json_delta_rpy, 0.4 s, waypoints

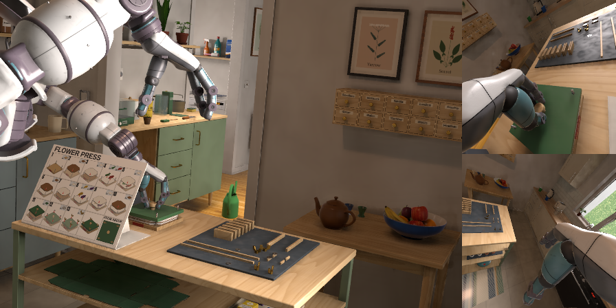R 393 -514 532, 1 -1 -100, 100 0 1, 119, tips 21 -14 152, 30 130 154, 6 130 155. L 556 348 72, 3 0 -100, -100 7 -3, 19, tips 21 -35 153, 34 -74 155, 9 -75 154. Base. Camera 69 -1783 687, 34 92 -18, 94 -33 8

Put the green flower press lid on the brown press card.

{"right": {"position": {"x": -0.2, "y": -0.1, "z": 0.0}, "thumb": {"thumb_x": -0.1, "thumb_y": 0.1, "thumb_z": 0.0}, "index": {"index_x": 0.0, "index_y": -0.1, "index_z": 0.0}, "middle": {"middle_x": -0.1, "middle_y": -0.1, "middle_z": 0.0}}, "left": {"position": {"x": -0.4, "y": 0.0, "z": 0.7}, "rotation": {"roll": 0.0, "pitch": 0.2, "yaw": 0.2}, "grip": 0.25, "thumb": {"thumb_x": -0.2, "thumb_y": 6.6, "thumb_z": -0.4}, "index": {"index_x": 0.1, "index_y": -8.6, "index_z": -0.2}, "middle": {"middle_x": 0.0, "middle_y": -7.9, "middle_z": -0.2}}, "base": {"forward": -0.1, "left": 0.1, "turn_left": 0.0}}
